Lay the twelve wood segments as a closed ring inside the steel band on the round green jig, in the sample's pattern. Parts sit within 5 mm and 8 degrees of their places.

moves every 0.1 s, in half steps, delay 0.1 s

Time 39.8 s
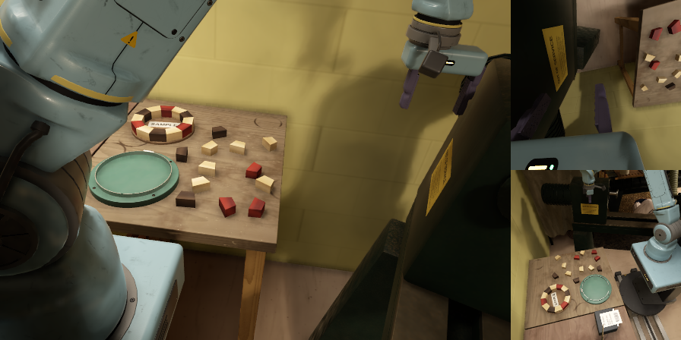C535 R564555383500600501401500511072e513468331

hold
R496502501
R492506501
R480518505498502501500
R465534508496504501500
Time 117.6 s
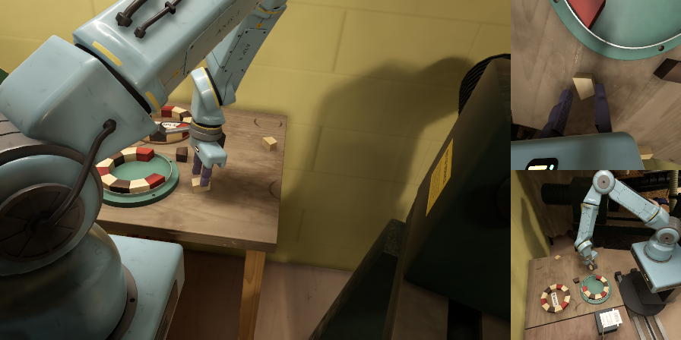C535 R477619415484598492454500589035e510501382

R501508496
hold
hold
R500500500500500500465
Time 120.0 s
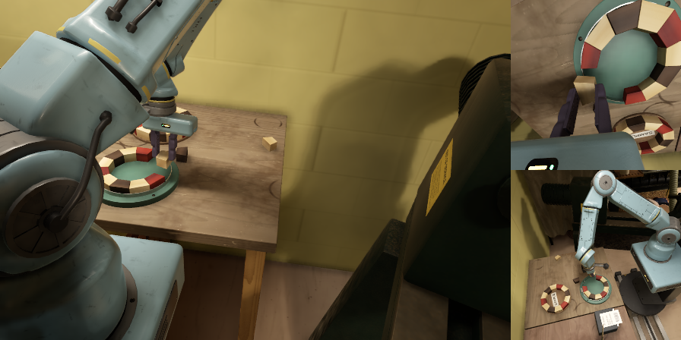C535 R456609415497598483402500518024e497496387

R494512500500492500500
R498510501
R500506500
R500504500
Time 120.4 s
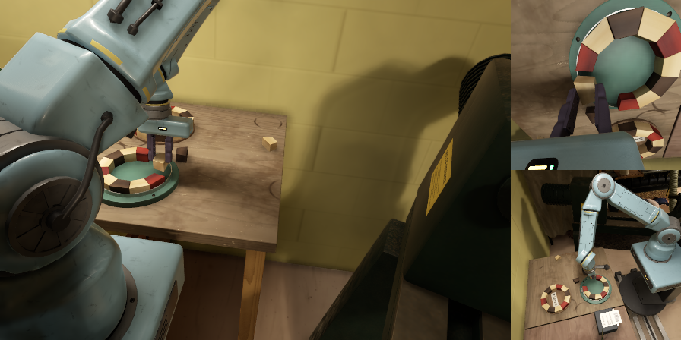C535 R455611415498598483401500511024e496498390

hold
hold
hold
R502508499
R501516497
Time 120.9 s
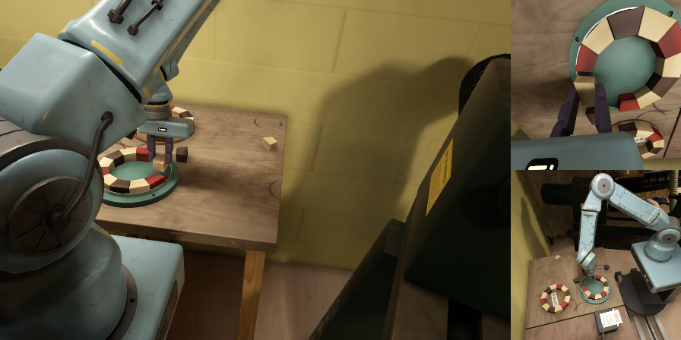C535 R455611415498598483401500512024e496499390

R499522496
R499522496
R502518495
R505514496
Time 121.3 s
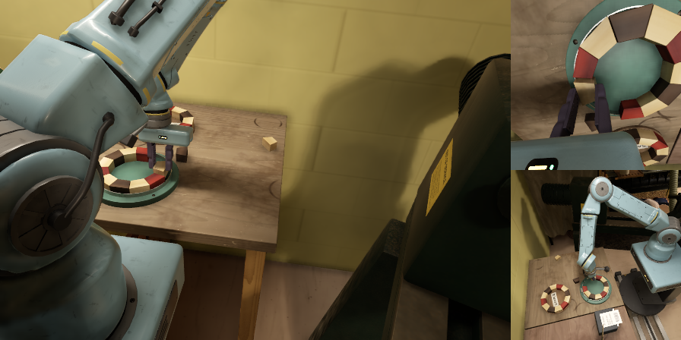C535 R455616415498598483401500512024e495501392

R503510497
R500508500
hold
hold
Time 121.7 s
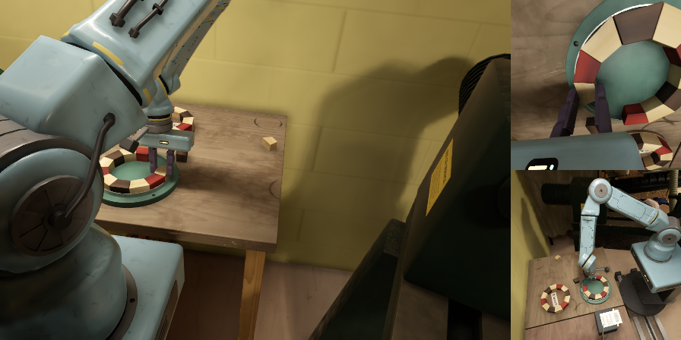C535 R455618414498598483401500512024e496503393

R500500500500500500511
hold
hold
hold
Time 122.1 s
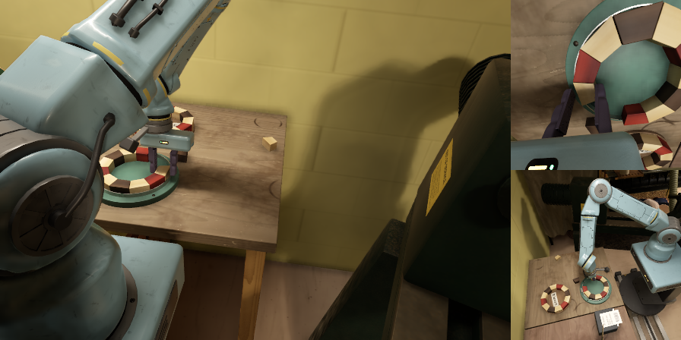C535 R455618414498598483401500512035e495503393

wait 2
R498492501
R499482503
R501472515502496499500
R506468528503494501500
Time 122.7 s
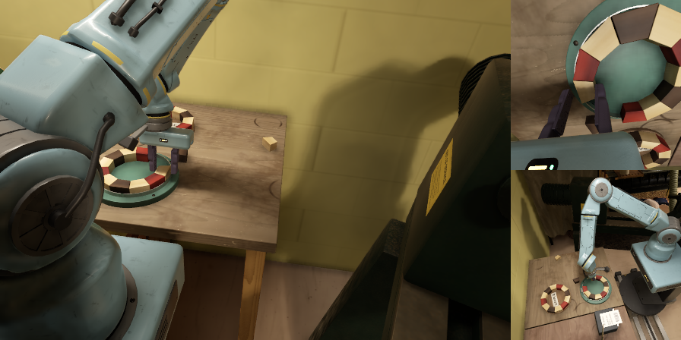C535 R455616414498598483401500512035e495501392

R511478549504490501500e509502497
R516490569506488500500e506516506
R518500579508486499500e501524515
R515502577508484499500e497526516
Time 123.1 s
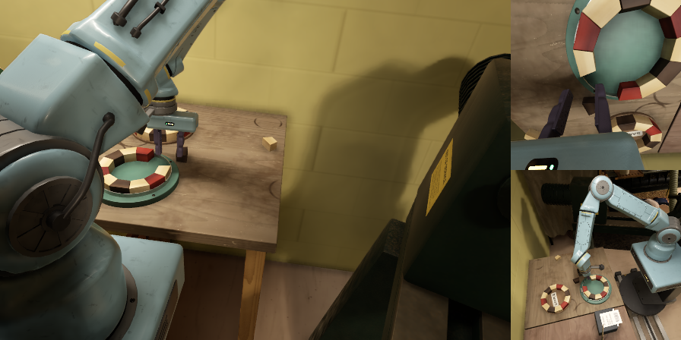C535 R457611425499599486400499505035e496501391

R513506566506486500500
R511510547506490500500
R506514528
R502516512
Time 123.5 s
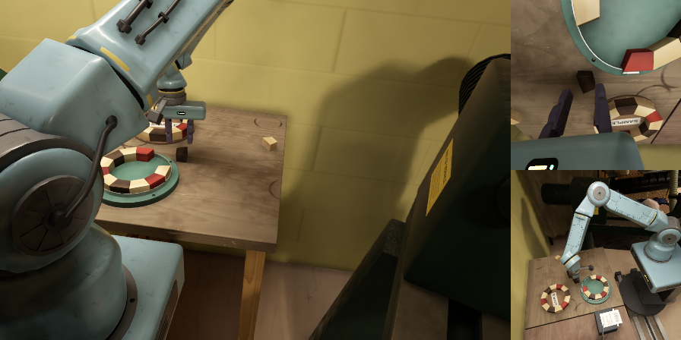C535 R460612439500600491400499495035e496507394

R501514504
R500508500
hold
R500500500
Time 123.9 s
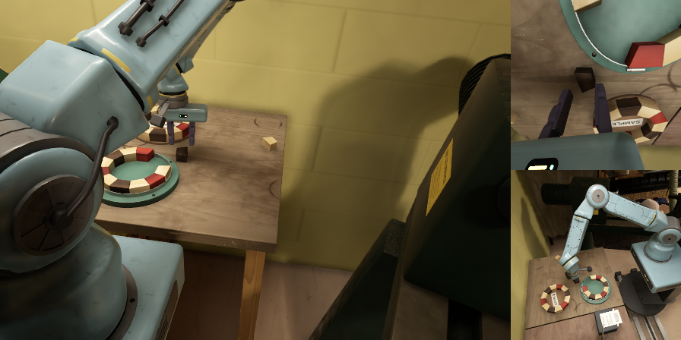C535 R460615440500600491400500494035e495509396

hold
hold
R502510499
R501520497
R501526497
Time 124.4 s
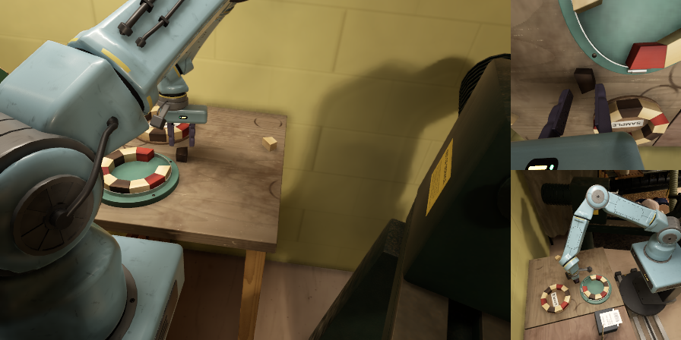C535 R461617440500600491400500494035e495509396

R501524497
R504518499
R504512499
R504506499500498500500
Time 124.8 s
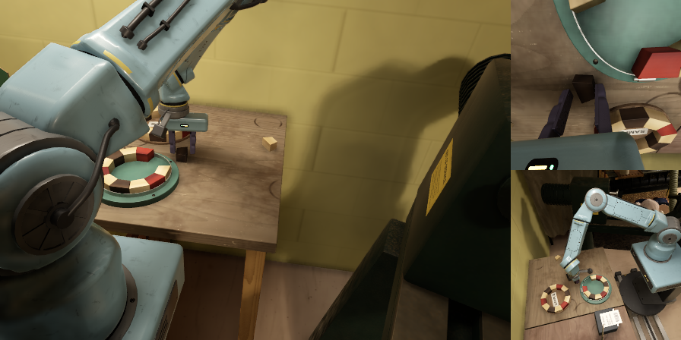C535 R461621440500600491400500494035e495512397

R502502499
hold
R500500500500500500465
hold
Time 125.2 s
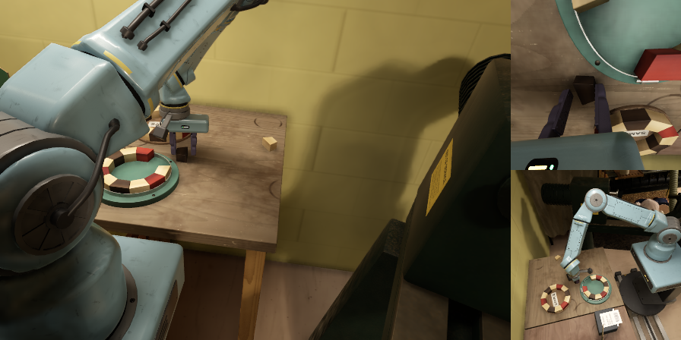C535 R462622439500600491400500493035e496513397

hold
hold
hold
hold
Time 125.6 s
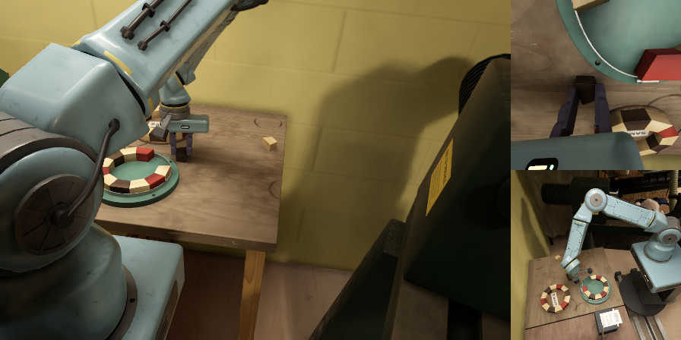C535 R462622439500600491400500493024e496513397

hold
hold
R498492501
R497482497500498500500
R494460483500492500500
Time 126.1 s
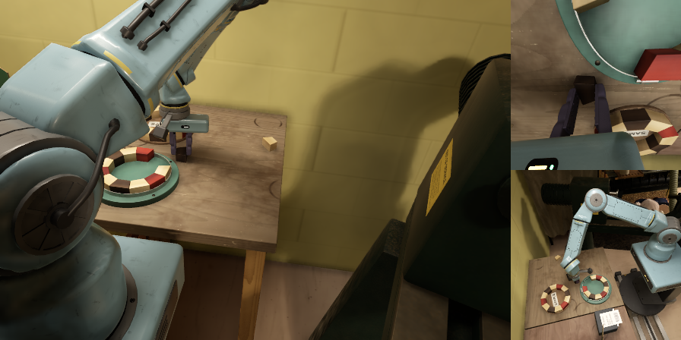C535 R461621439500600491400500493024e496513397

R489444468500482500500e506452475
R478446450500472500500
R471462436500464500500
R471480438500464500500
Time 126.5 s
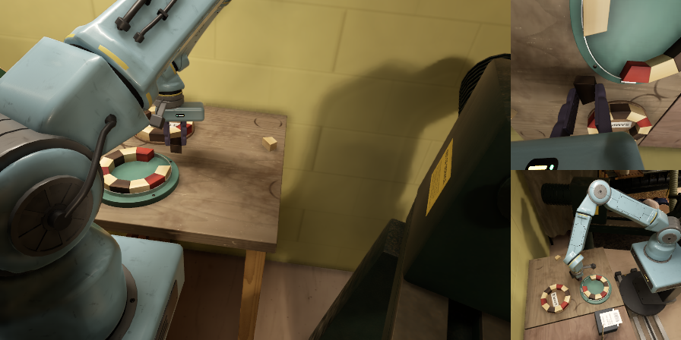C535 R459611433501600492402500481024e496503393

R477498449500472500500
R487510469498482501500
R495514487498492501500
R499512498
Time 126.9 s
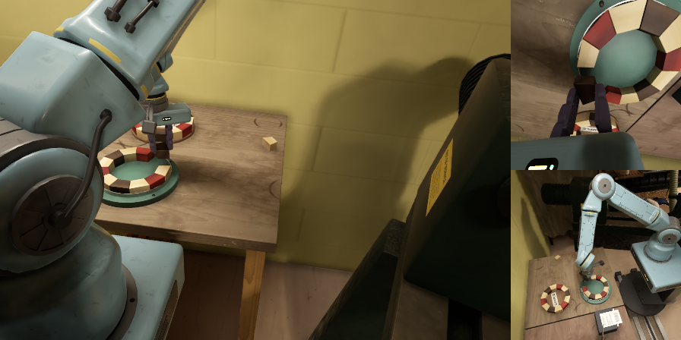C535 R454610422503600492408500461024e493498391

R500506500
R500502500
hold
hold
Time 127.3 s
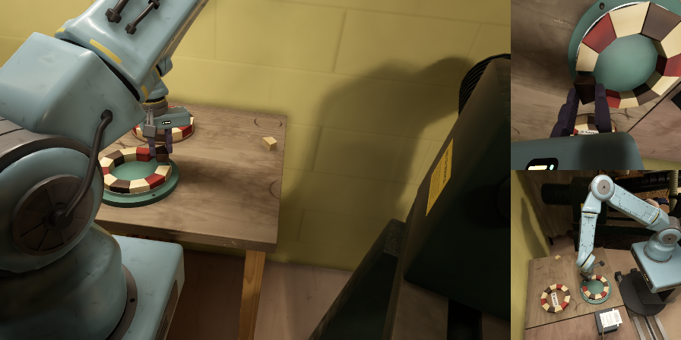C535 R454611422503600492409499460024e493499391

hold
R500508500
R501516497502500499500e504512505
R501522496
R502522495
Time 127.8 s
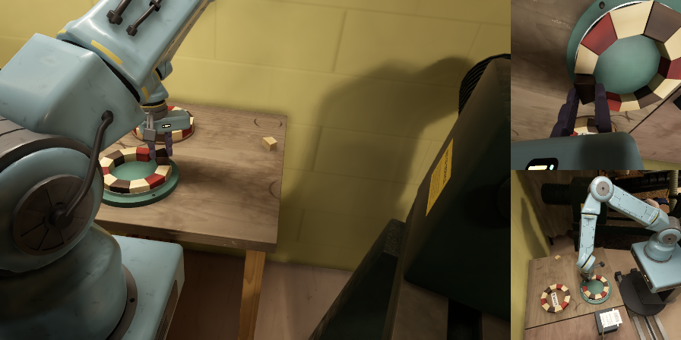C535 R454614421503600493409500460024e494500392

R504518499
R504514499
R504510499
R502508499
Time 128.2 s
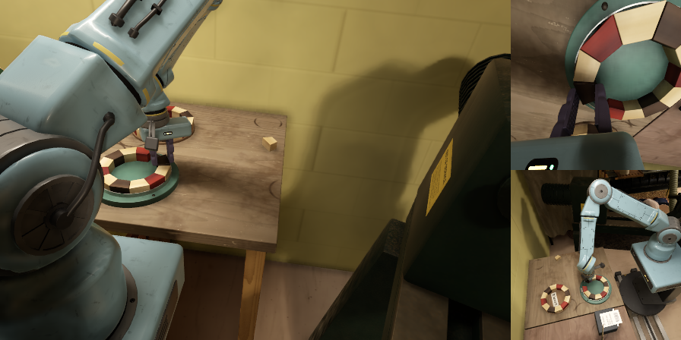C535 R454617421503600493408500460024e494503393

hold
R500502500
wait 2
R500502500500500500511
hold
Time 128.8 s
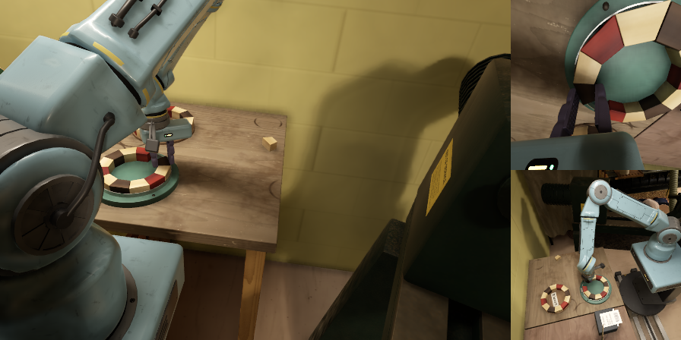C535 R455618421503600493408500460024e494503394

hold
hold
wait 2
R500492500
R497480499
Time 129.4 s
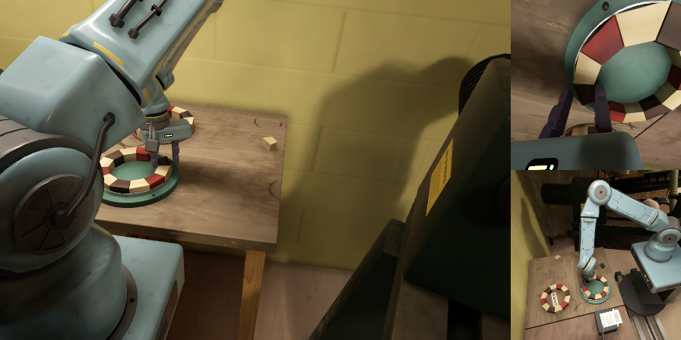C535 R455618421503600493408500460035e494504394

R498468501
R503462503
R516472509501500502500
R532486518501498502500
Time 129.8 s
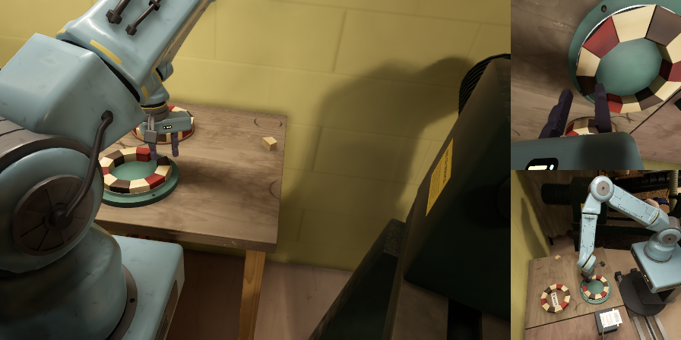C535 R455612421503600493408500460035e494499391

R557498535503498501500
R578500546503498501500e548520485
R592500556503496501500e555526482
R597502559503496501500e550530484
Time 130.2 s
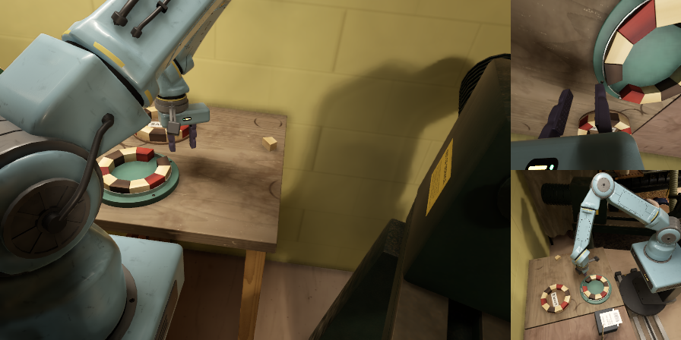C535 R466610428502600494409500458035e501500388

R597502559504496501500e544532486
R600500560504496501500
R601500562504496501500
R601500562503498503500
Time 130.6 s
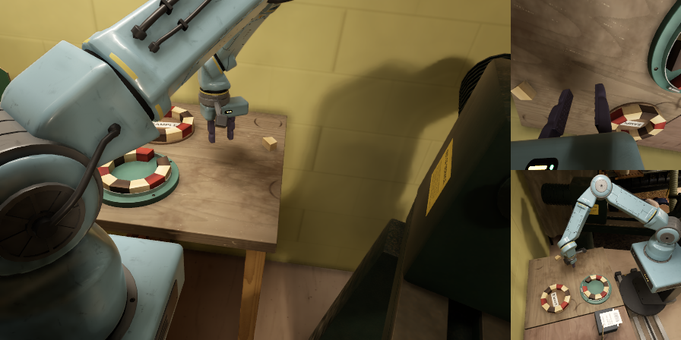C535 R487611440501600497410500455035e511507385

R597500559503498503500
R594502556504496501500
R573508544e515548507
R554514534502498499500e511544507
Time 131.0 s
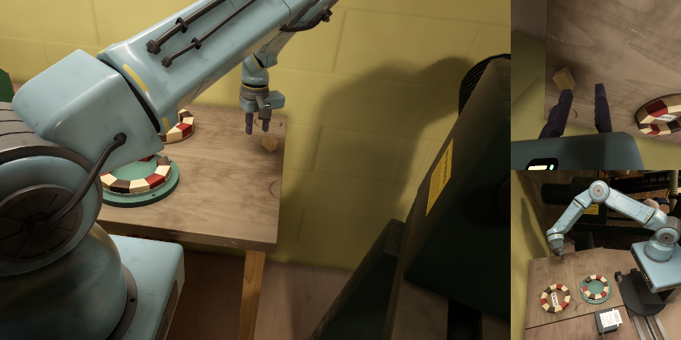C535 R508611453499600499411499453035e516516385

R530518519
R512520509
R503516503
R501508502
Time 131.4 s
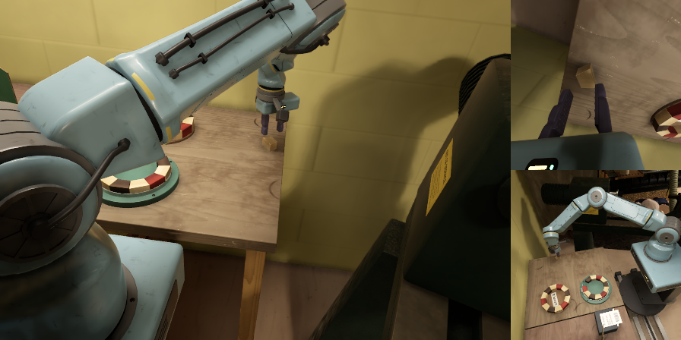C535 R516614458499600500412499453035e518524387

hold
hold
hold
R499510498501498502500
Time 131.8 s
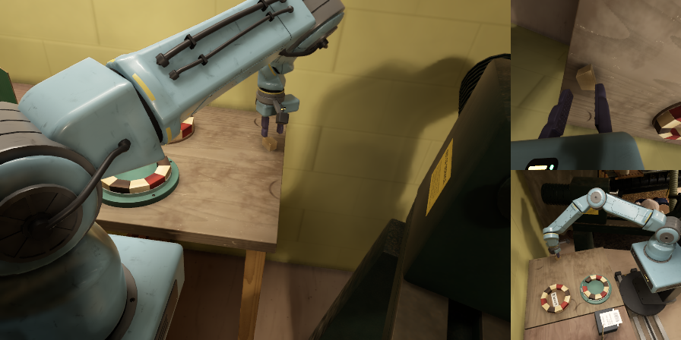C535 R516615458500600500412500453035e518524387

R497520499
R499526498
R500524500
R503520501
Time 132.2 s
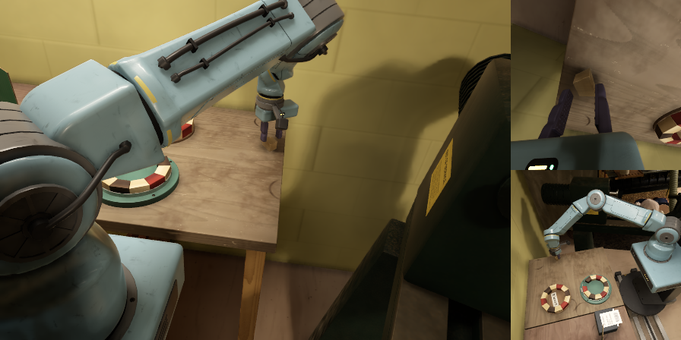C535 R516619458499600500412499452035e518527387

R503514503
hold
hold
R502500499500500500465
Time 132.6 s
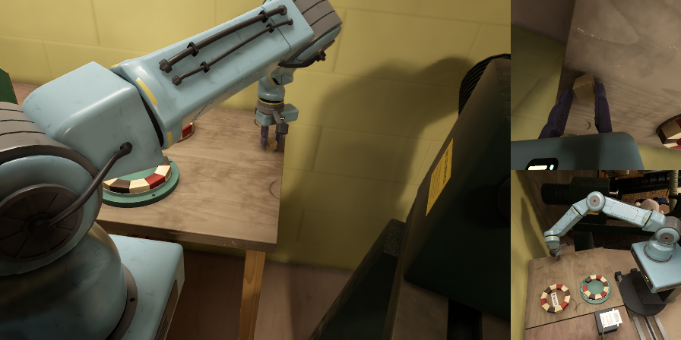C535 R517622458499600500412499452035e518529388

hold
R500500500
hold
hold
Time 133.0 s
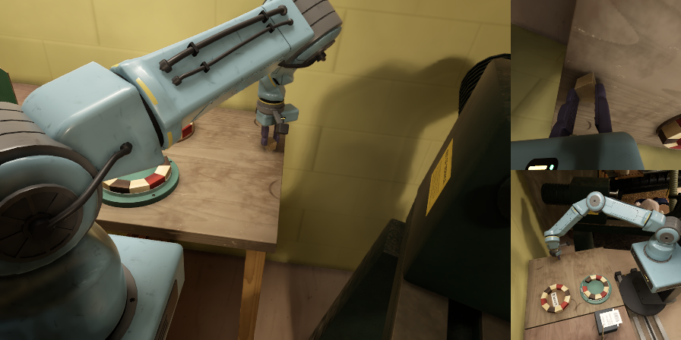C535 R517622458499600500412499452025e518529388

hold
hold
hold
R497492499500504500500
R492482496500510500500
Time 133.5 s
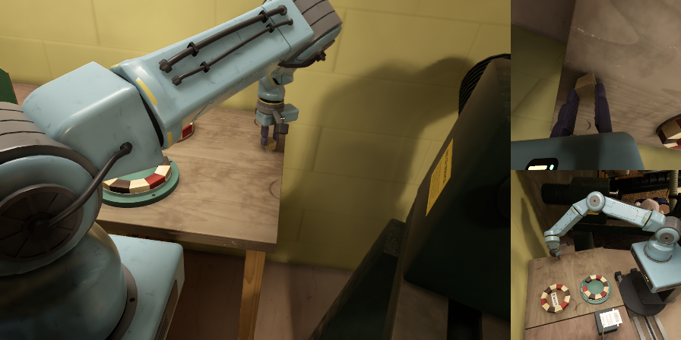C535 R517622458499600500412499452024e518529388

R478460493500524500500
R464444489500538500500
R452442485500552500500
R445454482500564500500e480442492
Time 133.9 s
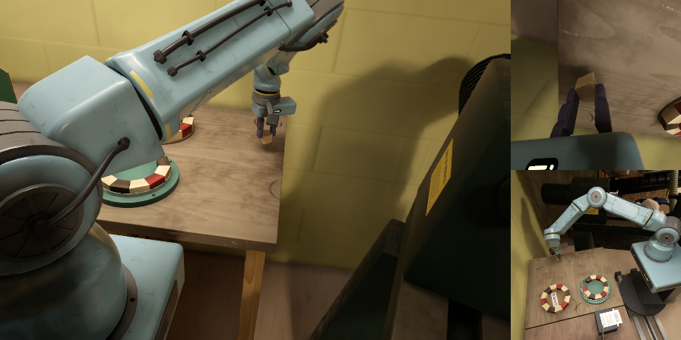C535 R512614457499600501405499468024e516521387

R440474481500568500500e480456497
R440490481498570501500
R440498481498572501500
R442498480500570500500
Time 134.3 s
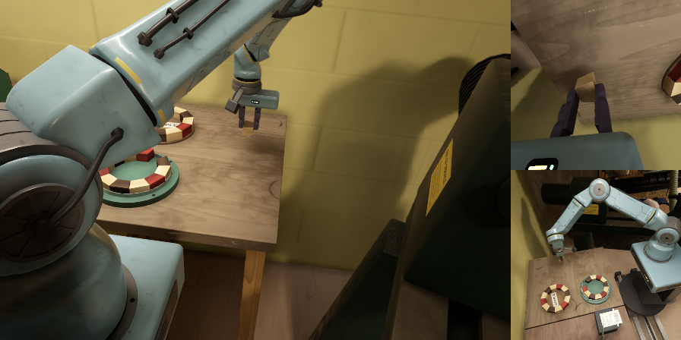C535 R500608453499600501401499517024e512510386

R444500480501570502500
R444500480501572502500e469474507
R444500480500572500500e465474508
R445500477498572501500
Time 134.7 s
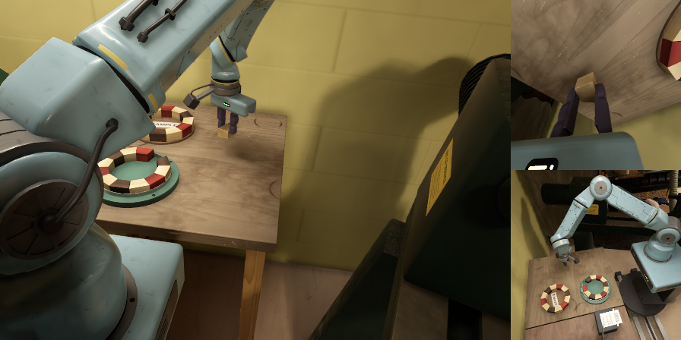C535 R487607449499600501423499564024e504504388

R445500477498572501500
R446500475500572500500
R447498476500570500500
R448498474501570502500
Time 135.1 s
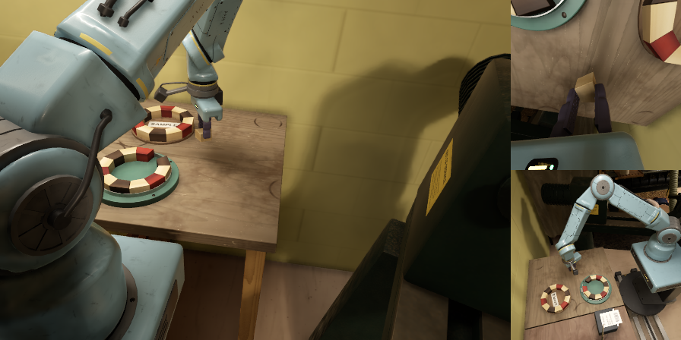C535 R476608444500600501467499594024e494497390

R448500472501570502500e451476505
R448500474500570500500e451478505
R446500473498570501500
R450500473498566501500
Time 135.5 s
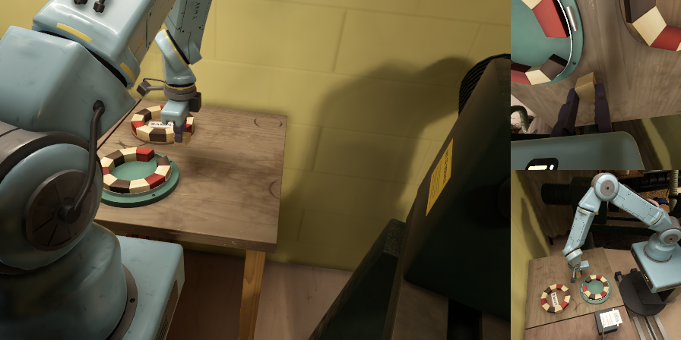C535 R464608438500600501519499598024e483492391

R462506477500554500500
R473510484500538500500
R483514489500522500500
R492516494500510500500
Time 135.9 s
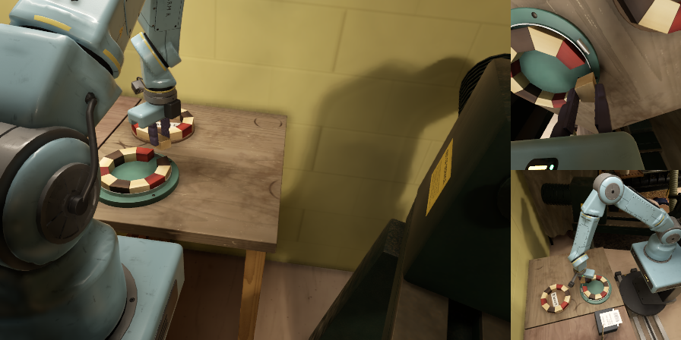C535 R456609433500600501556499583024e472489393

R497514499
R500508500
hold
hold
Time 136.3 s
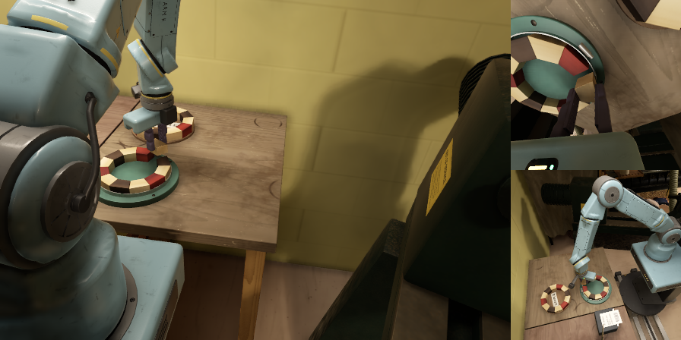C535 R454611432500600501560499580024e470490394

hold
R501508502
R500516500
R497516497
R493512492
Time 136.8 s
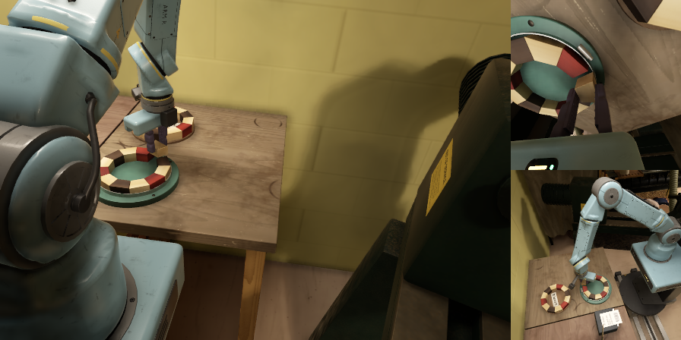C535 R455613433500600501559499580024e470491395

R495510493
R499510496
R500512500
R500514500
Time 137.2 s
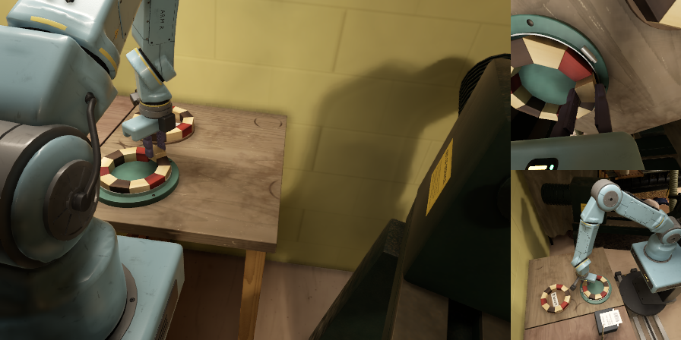C535 R454616431500600501559499580024e468492396

R501512502
R501510502
R501506502
hold
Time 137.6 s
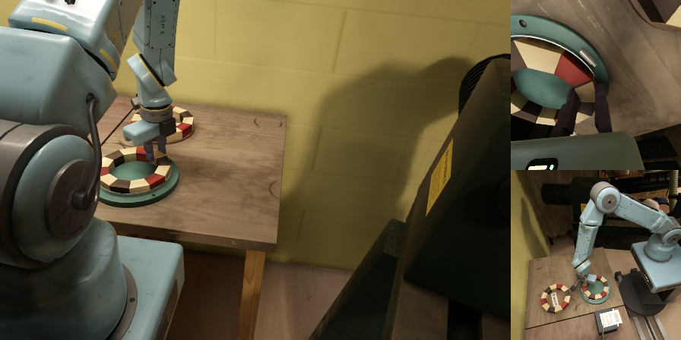C535 R454618432500600501559499580024e468494397

hold
R500502500500500500511
hold
hold
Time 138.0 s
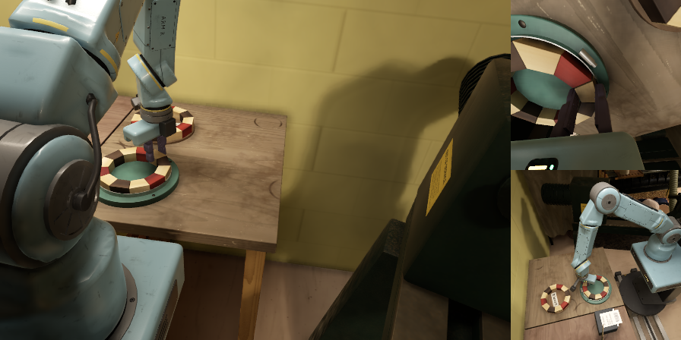C535 R454618432500600500560500580026e468495397

hold
hold
hold
R501496502
R503488501
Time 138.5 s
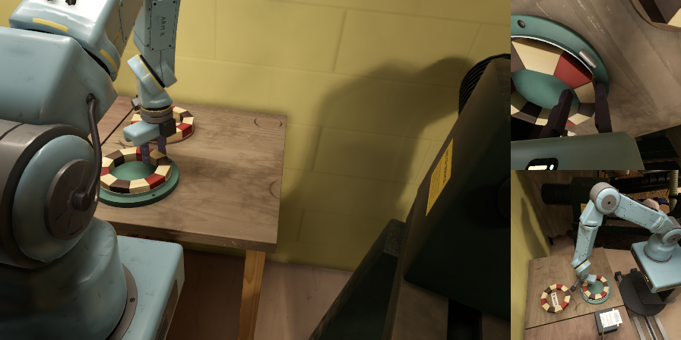C535 R454619432500600500559500580035e468495398

R503472501
R500454500500500500537e517470477
R499436498
R502424493
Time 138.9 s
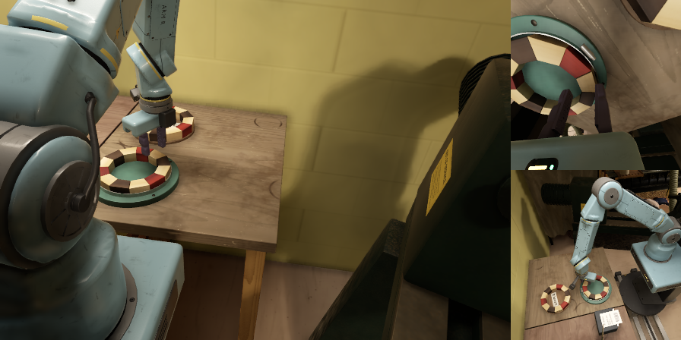C535 R454611432500600500559500580039e470491395

R500418481
R498422471
R499430468
R499446468
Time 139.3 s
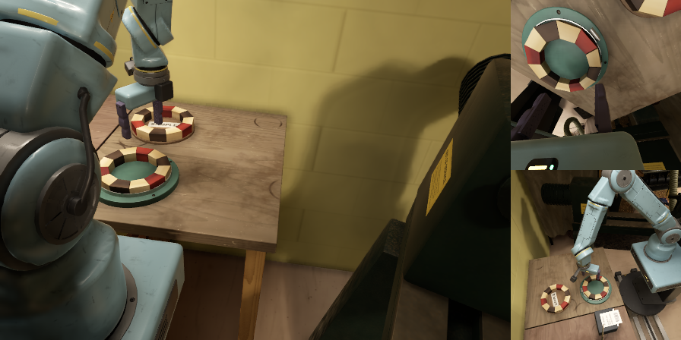C535 R454594427500600501559499580072e471478384

R500466477
R500482487
hold
R500498500
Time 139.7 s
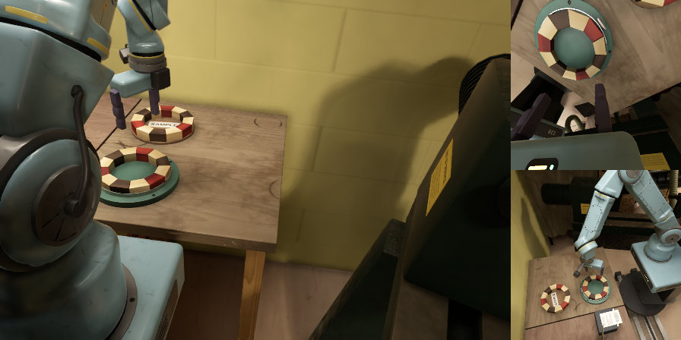C535 R454587423500600500559500580072e471471377

hold
hold
hold
hold
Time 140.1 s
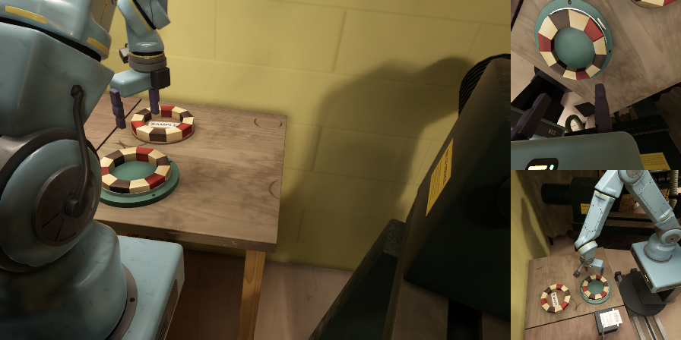C535 R454587423500600500559500580072e471471377

hold
hold
hold
hold
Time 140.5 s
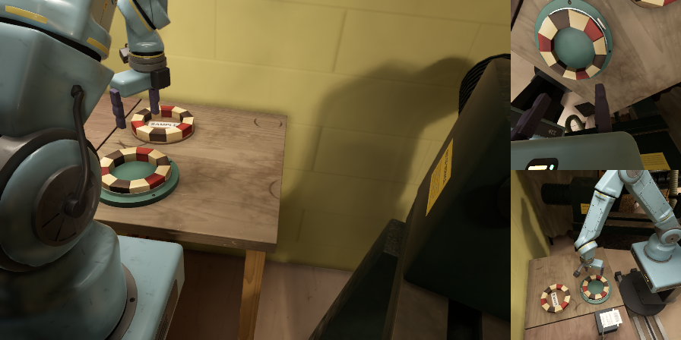C535 R454587423500600500559500580072e471471377

done
